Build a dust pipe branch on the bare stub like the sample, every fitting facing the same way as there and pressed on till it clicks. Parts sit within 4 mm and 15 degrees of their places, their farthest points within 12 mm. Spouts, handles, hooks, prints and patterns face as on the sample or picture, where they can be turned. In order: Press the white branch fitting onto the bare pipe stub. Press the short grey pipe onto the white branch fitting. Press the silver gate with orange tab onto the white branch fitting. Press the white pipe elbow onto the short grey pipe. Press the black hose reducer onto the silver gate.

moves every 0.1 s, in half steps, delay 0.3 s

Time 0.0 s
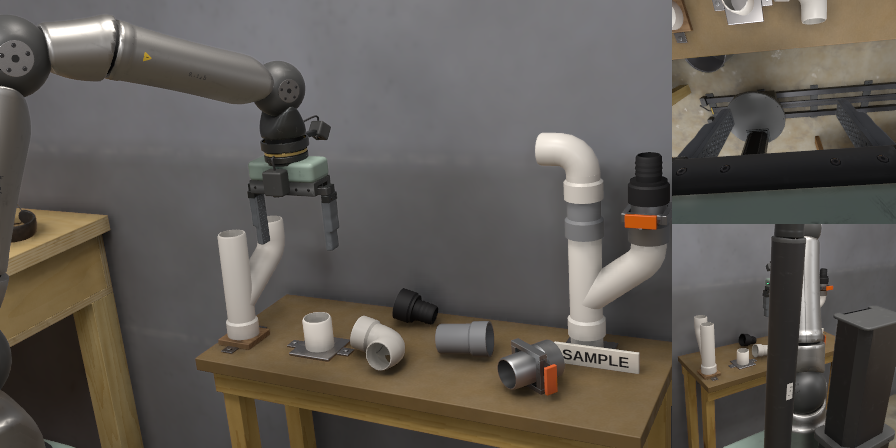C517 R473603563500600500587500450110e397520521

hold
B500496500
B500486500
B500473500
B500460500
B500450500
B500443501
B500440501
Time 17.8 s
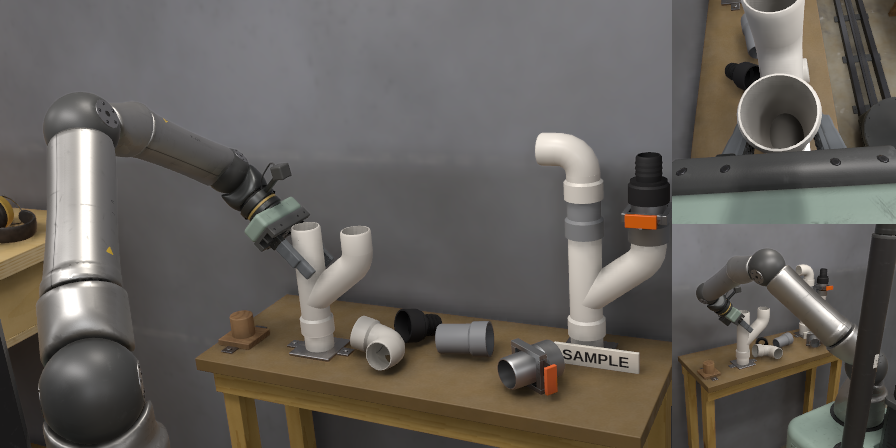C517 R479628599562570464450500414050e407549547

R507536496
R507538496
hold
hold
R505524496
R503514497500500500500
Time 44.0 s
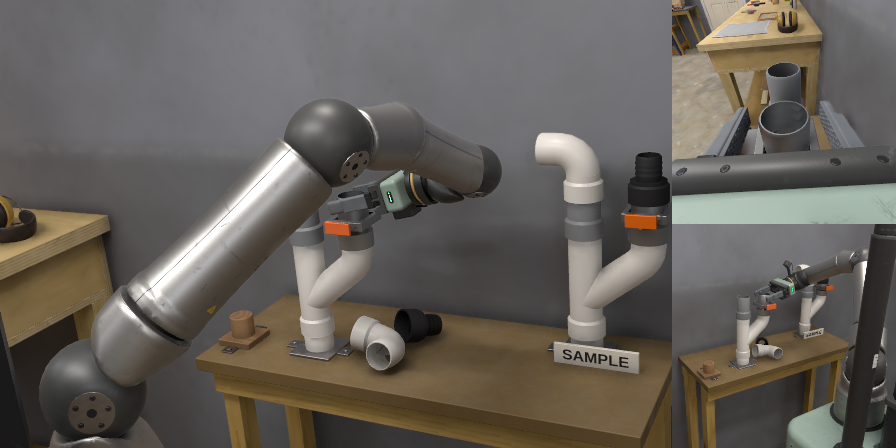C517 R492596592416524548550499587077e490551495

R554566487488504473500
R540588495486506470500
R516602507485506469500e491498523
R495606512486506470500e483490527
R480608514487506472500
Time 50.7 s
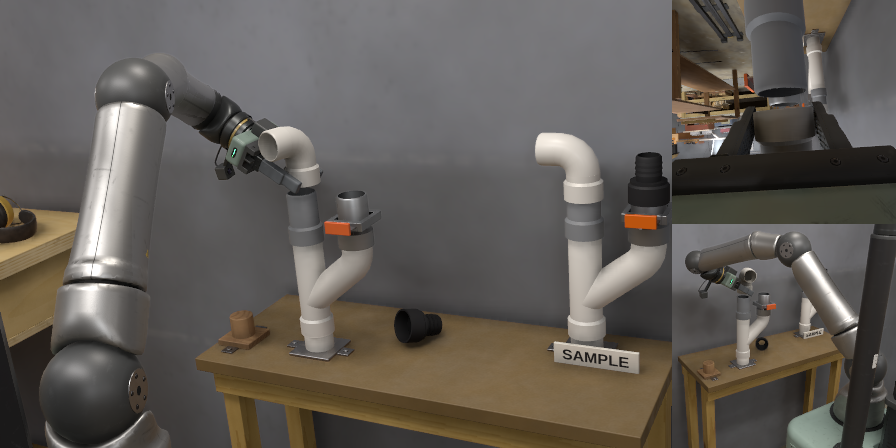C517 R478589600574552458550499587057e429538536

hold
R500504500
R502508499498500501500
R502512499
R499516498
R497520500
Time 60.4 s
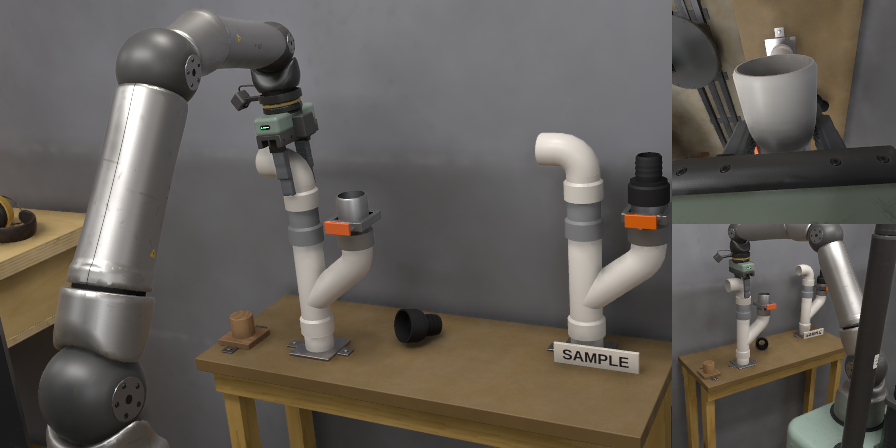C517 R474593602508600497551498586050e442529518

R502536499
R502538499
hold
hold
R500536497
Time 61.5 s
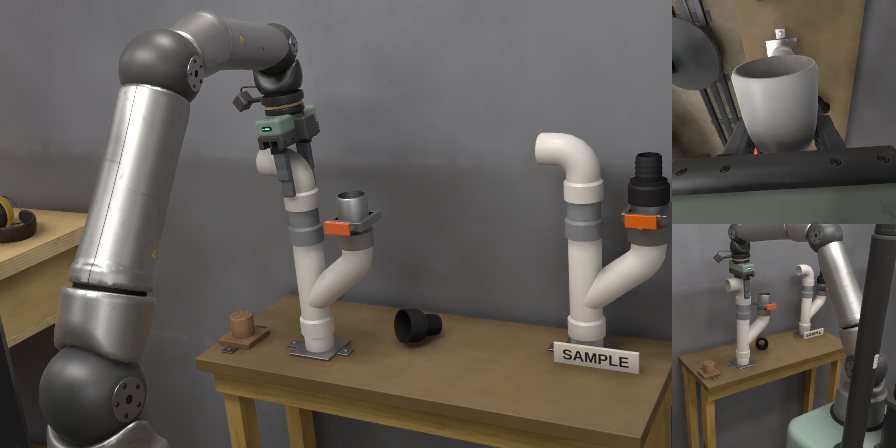C517 R474593602507600497552499586050e442529518

hold
hold
R500498500500500500524
hold
hold
R500502500
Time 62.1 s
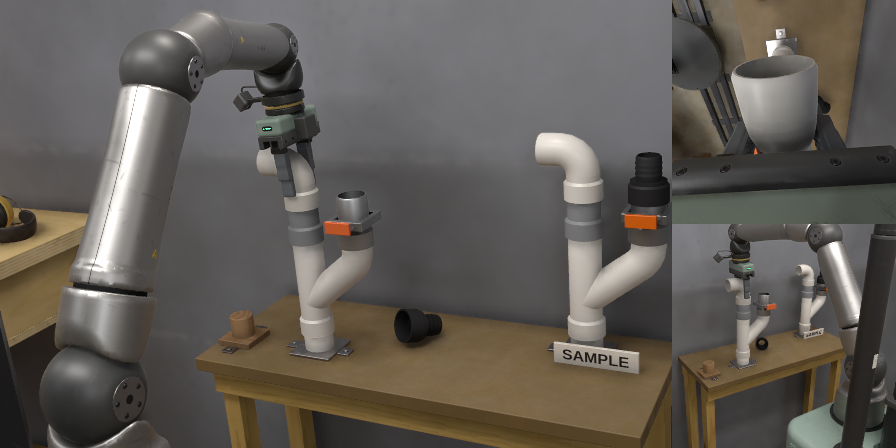C517 R474593602507600496552500586050e442529518

hold
hold
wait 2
R500492500
R500482500
R500466500
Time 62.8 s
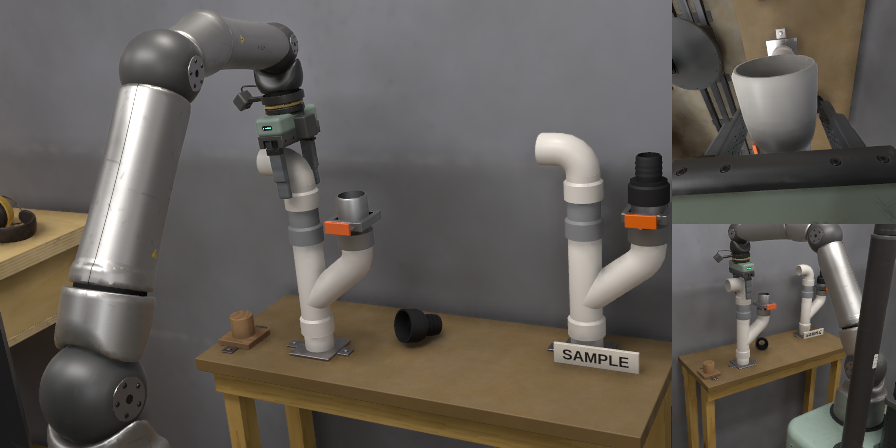C517 R474593602507600497552500586074e443529518

R502454499500500500496
R510448502500496500500
R521452506500492500489
R540470508500484500500
R559490511503478500490
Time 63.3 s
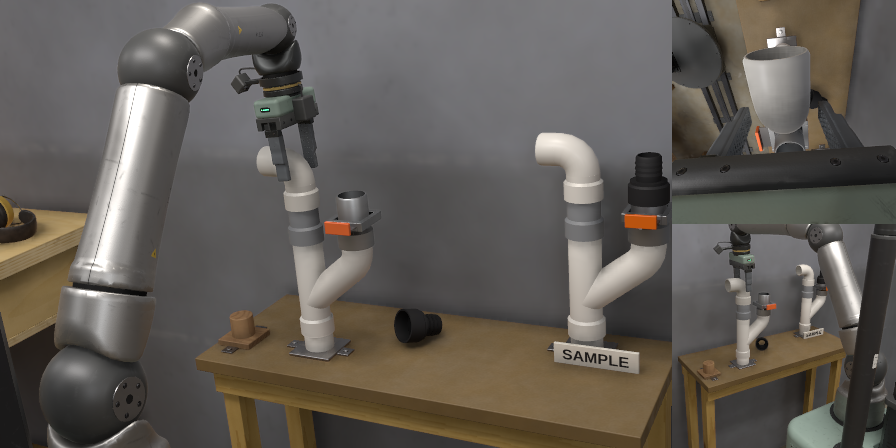C517 R474584602507600497551499586070e442529518

R578518513504470502500
R591542510504464502500
R593558506506464501500
R584568501506464501500
R570582497504464502500
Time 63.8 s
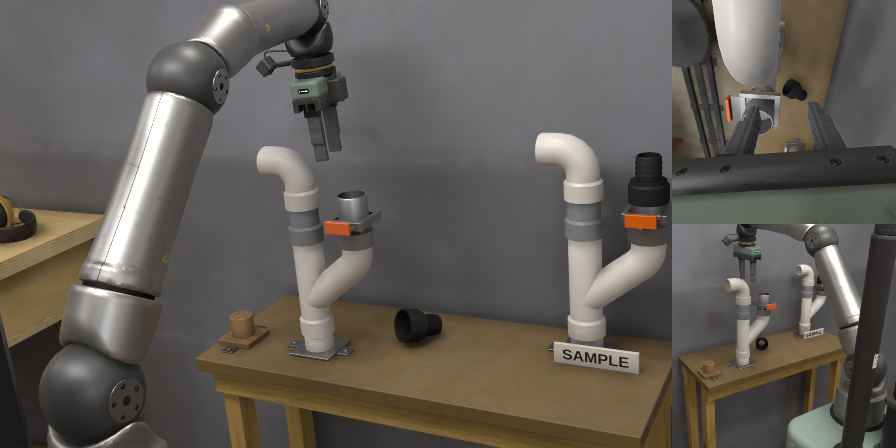C517 R490582605506600500532498595050e449534522

R561592496504464502497
R547600495504466502500
R536606494505468503500
R533608493505468503500
R532610492505470503500
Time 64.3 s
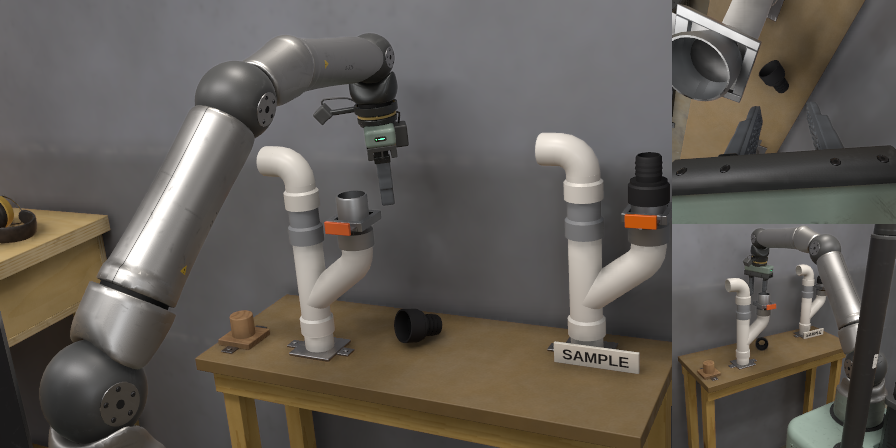C517 R511604605503600506497494600047e463541523

R529608494505472503500
R525602495504472502500
R520584496504478502500
R516566497501486502500
R507544499501492502500
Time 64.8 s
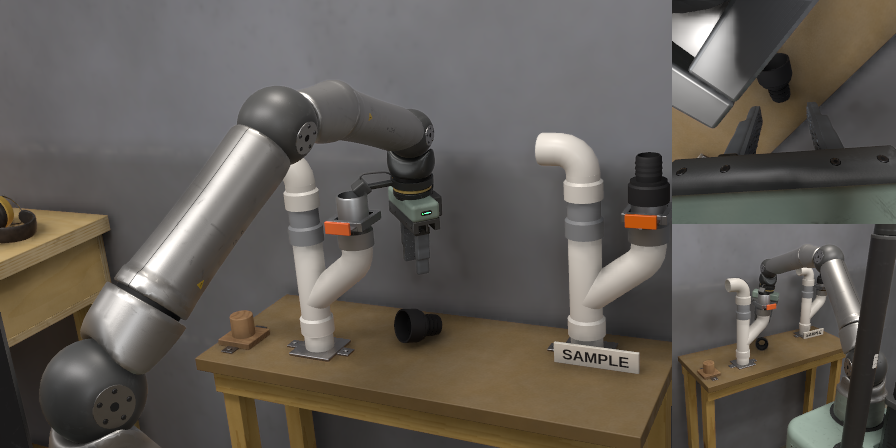C517 R519634603497599510469489594047e475550522

R501526502503496500500
R502510499500498500500
hold
hold
hold
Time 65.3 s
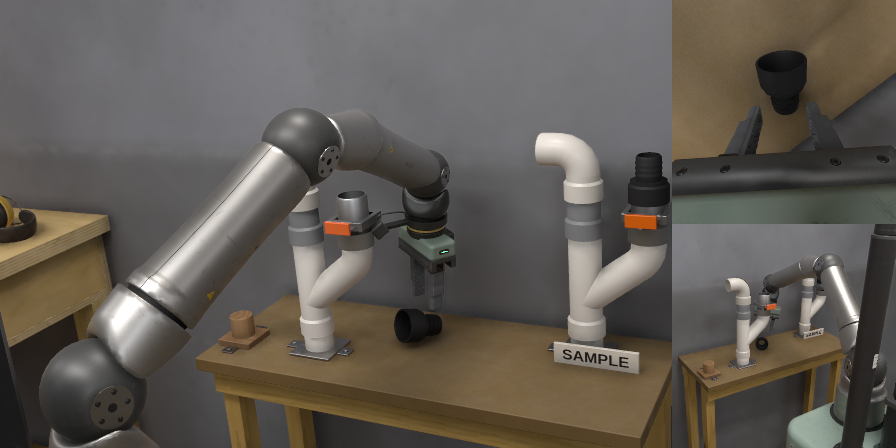C517 R522648602495599512459487590047e481558523

hold
R498510501
R498520504502500499500
R498536507
R498546507
R498548507
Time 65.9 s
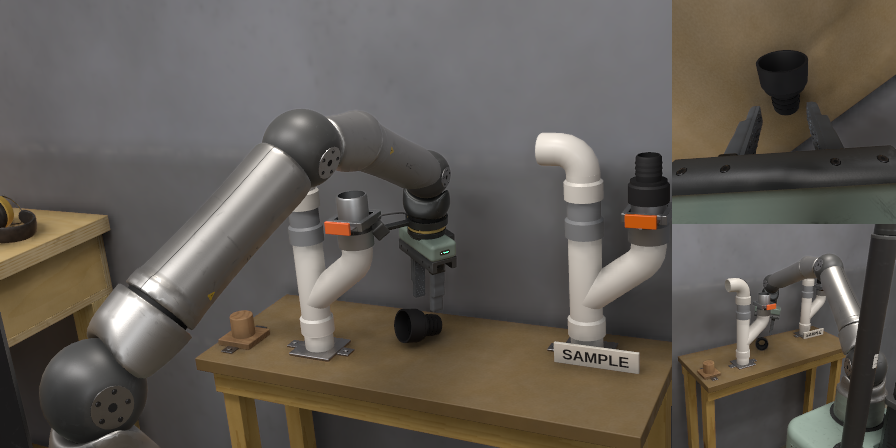C517 R522649602495599511459488590047e481559524

R497540505
R498528504
R500516503
hold
hold
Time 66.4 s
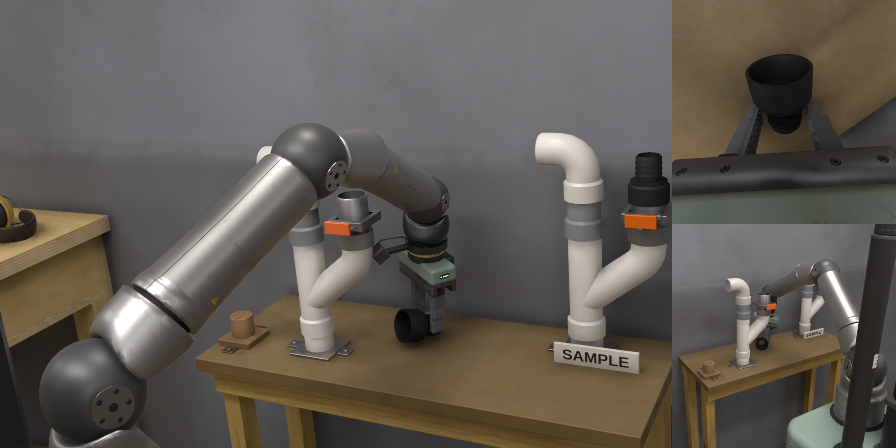C517 R521660604495599512458488590047e483564527

R500500500502500499460
R500500500500500500460
R499500498500500500465
hold
hold
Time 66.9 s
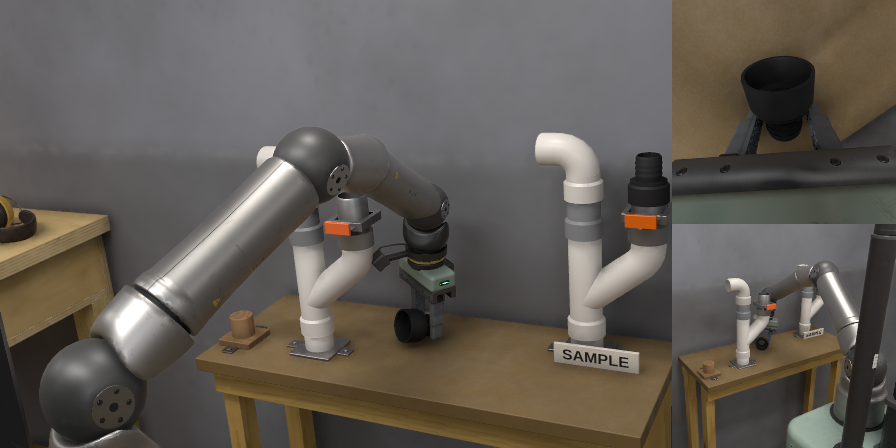C517 R521662605496599512458487590035e483565527

hold
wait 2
R500492500
R502482499
R503464497500502497500
R503446497501502494500
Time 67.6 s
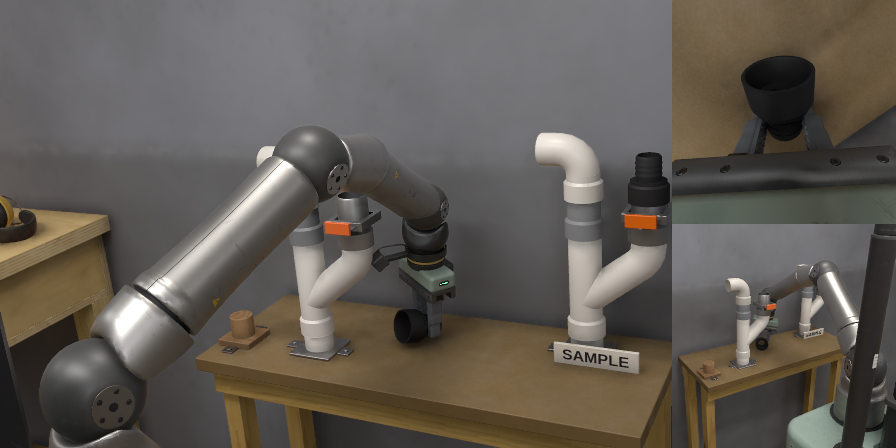C517 R521662604496599512458487590035e483564527

R503424495500504487500
R508408491501508479500
R508396488500512472500
R510390487500514466500
R510386487501514460500
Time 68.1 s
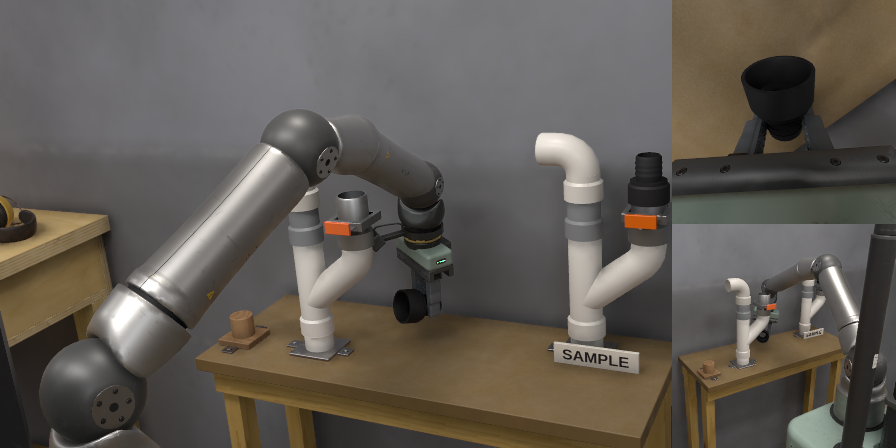C517 R522650604501599512460489591035e479557524

R509384485503514456500
R506388485506512451500
R503394485509508448500
R494404487512504449500
R488418489515500446500
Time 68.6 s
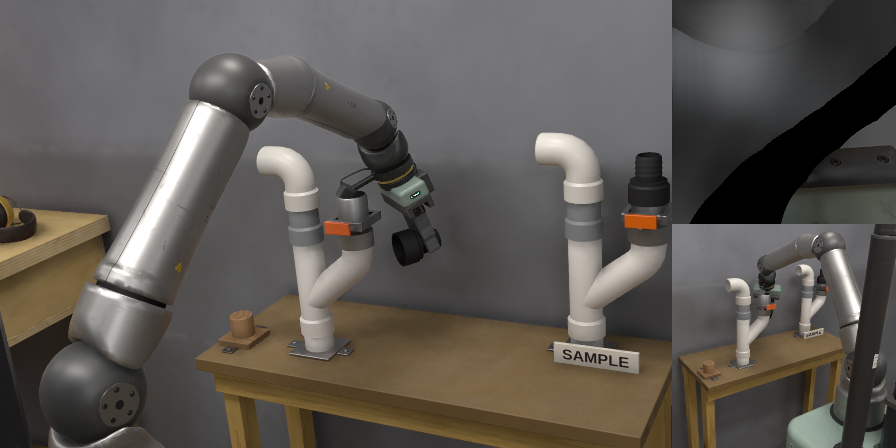C517 R525619600536592512470500595035e460537519

R481432490518496446500
R477442491521494447500
R472448492521492447500
R469452494522490448500
R462454495525486448500
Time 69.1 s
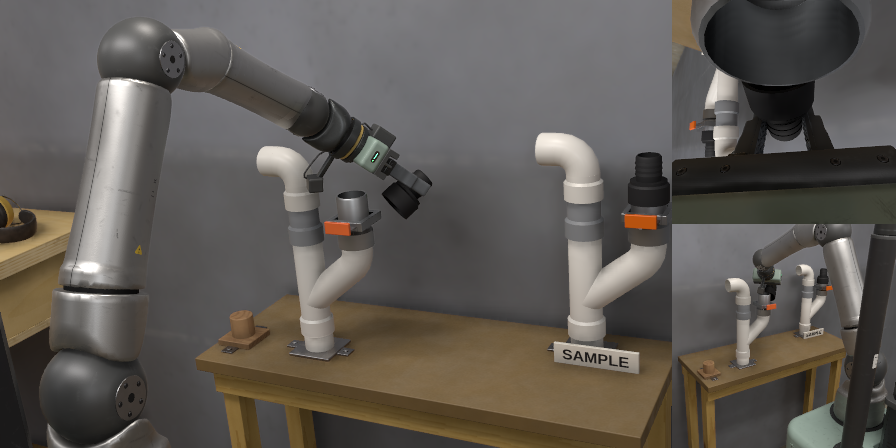C517 R522594596576561521472501596035e437524511

R454460494523482450500
R445466493523478453500
R442472493523474455500
R444480495519474464500
R449488495516478472500
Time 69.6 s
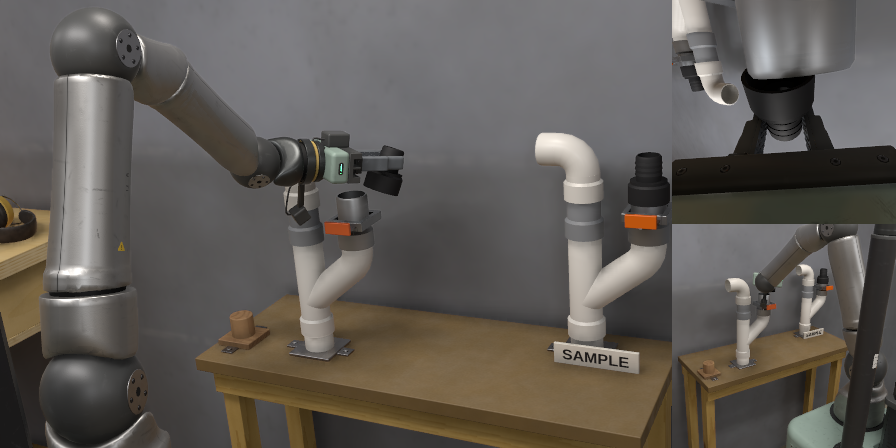C517 R512581594591512540460497592035e427520505

R465492495511484478500
R479496497507490486500
hold
hold
hold
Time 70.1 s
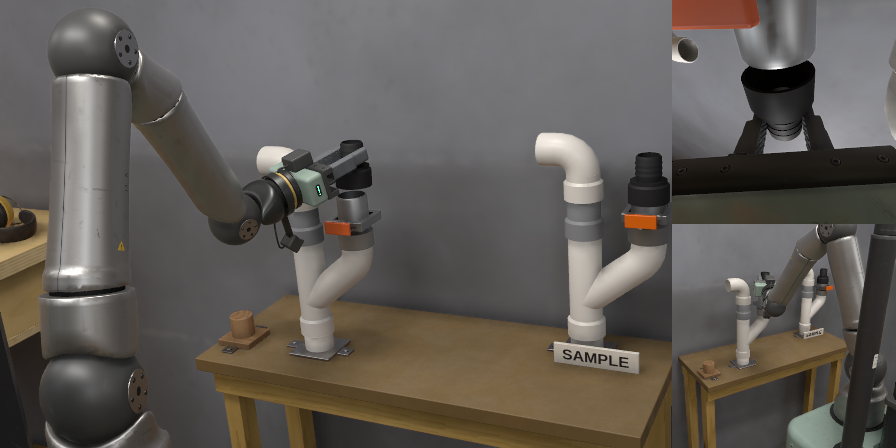C517 R498576592579477557441499581035e427520506

hold
R500502500
R499508498
R499516498499500498500
R498520501
R500524500
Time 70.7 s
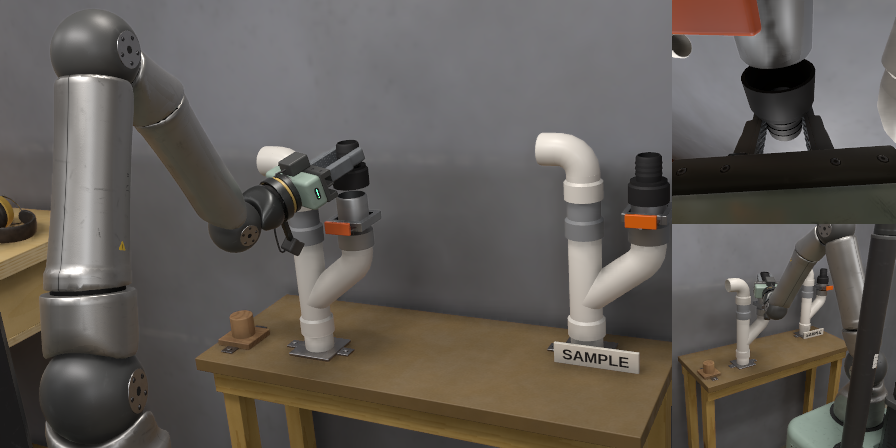C517 R497577592577474558440499580035e427521507

R500530500
R500532500
R500532500
R499530498498500501500
R499526498498500504500
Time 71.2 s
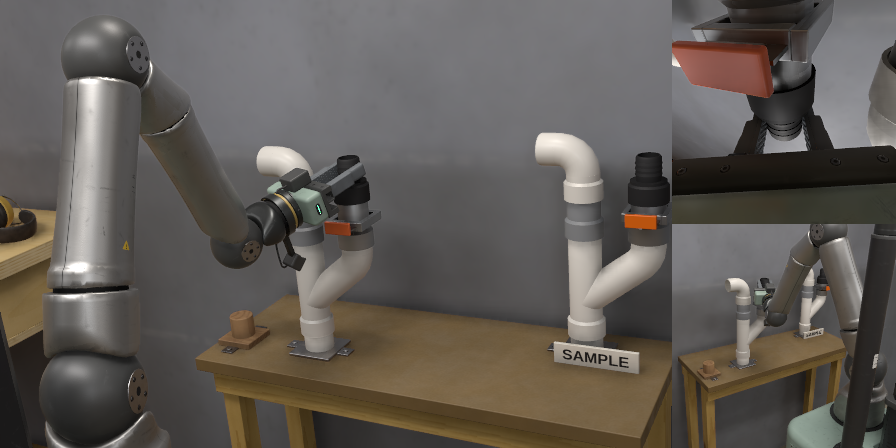C517 R497583592577474558440500580035e428523512

R499532498495500507500
R499534498
R499534498
hold
hold
